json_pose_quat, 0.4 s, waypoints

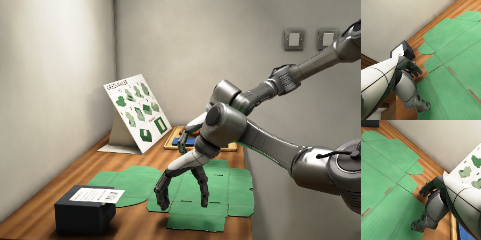R 645 -209 45, -7 0 -100, 100 1 -7, 80, tips 11 3 134, 25 99 136, 7 99 136, -11 100 131. L 644 201 45, -7 0 -100, -100 0 7, 80, tips 11 -3 134, 25 -99 135, 7 -99 135, -11 -100 131. Base. Camera 538 1118 463, 12 -97 -22, -99 -13 -1
{"right": {"position": [0.645, -0.209, 0.045], "rotation": [0.025, -0.703, -0.710, 0.023], "gripper": 0.080, "thumb": [0.011, 0.003, 0.134], "index": [0.025, 0.099, 0.136], "middle": [0.007, 0.099, 0.136], "ring": [-0.011, 0.100, 0.131]}, "left": {"position": [0.644, 0.201, 0.045], "rotation": [0.023, 0.707, -0.706, -0.024], "gripper": 0.080, "thumb": [0.011, -0.003, 0.134], "index": [0.025, -0.099, 0.135], "middle": [0.007, -0.099, 0.135], "ring": [-0.011, -0.100, 0.131]}, "base": [0.000, 0.000, 0.000]}

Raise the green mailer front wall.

{"right": {"position": [0.644, -0.173, 0.078], "rotation": [0.019, -0.588, -0.809, 0.020], "ring": [-0.011, 0.099, 0.131]}, "left": {"position": [0.600, 0.162, 0.075], "rotation": [-0.022, 0.706, -0.708, 0.021], "ring": [-0.011, -0.099, 0.131]}}
